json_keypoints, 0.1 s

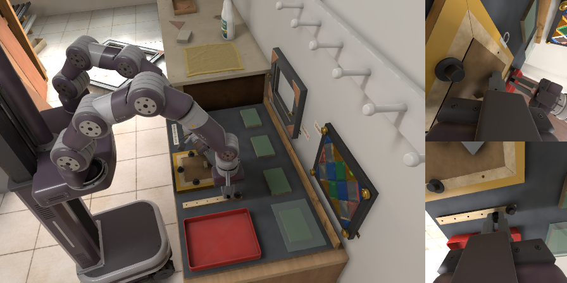R 474 -334 58, -1 0 -100, 99 -16 -1, 13. L 488 -202 47, 28 -76 -59, 20 -55 81, 0. Base. Camera 264 -912 923, 20 68 -71, 94 -33 -5
{"right": {"points": [475.3, -333.9, 178.0, 457.9, -331.8, 58.2, 490.0, -337.1, 57.9]}, "left": {"points": [454.2, -111.3, 117.9, 489.6, -207.7, 55.1, 485.5, -196.6, 39.0]}, "base": [0.0, 0.0, 0.000]}

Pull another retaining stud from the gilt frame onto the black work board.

{"right": {"points": [476.7, -333.2, 175.5, 465.3, -332.1, 55.6, 485.1, -335.3, 55.4]}, "left": {"points": [454.4, -113.0, 106.8, 489.1, -207.7, 41.0, 484.8, -196.3, 25.2]}, "base": [0.1, 0.1, 0.000]}
